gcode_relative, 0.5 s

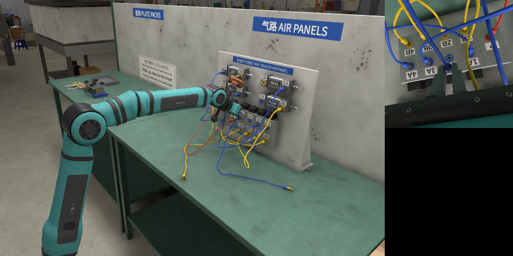R 908 310 1065, 74 29 -61, -37 93 0, 12. Base. Camera 318 -902 1597, 25 88 -41, 96 -28 0

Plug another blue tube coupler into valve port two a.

G91 G1 X8.4 Y3.6 Z-28.3 A0.0 B0.0 C0.0 S0.0
